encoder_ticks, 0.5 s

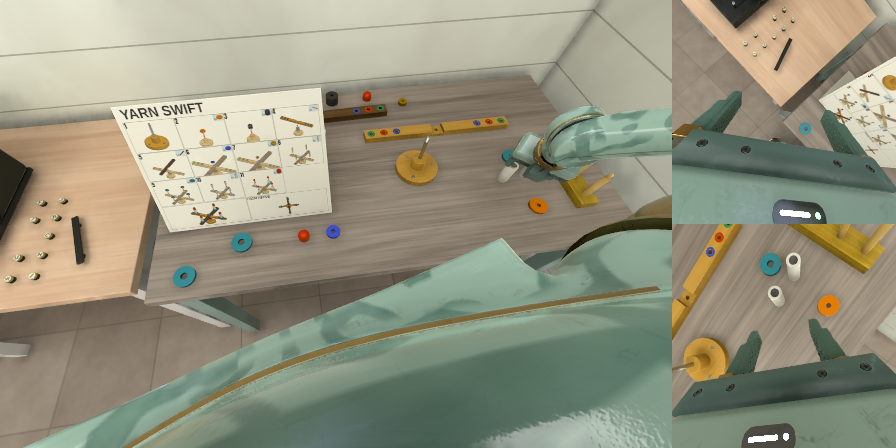R joints 42 98 -82 115 52 -59 -58, 301 -587 140, 27 -42 -87, -84 -54 0, 66. L joints 68 81 -59 132 94 -104 -77, 418 383 333, 47 18 -86, 35 -94 -1, 110. Torso joints 421. Base. Camera 99 -25 638, 43 -18 -89, -39 -92 0
2530,3164,1118,3352,2637,1382,1386,66,2816,2972,1372,3554,3122,866,1167,110,421,0,0,2048

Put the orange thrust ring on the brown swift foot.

2465,3094,1049,3129,2589,1525,1479,66,2816,2972,1372,3554,3121,866,1167,110,421,0,0,2048
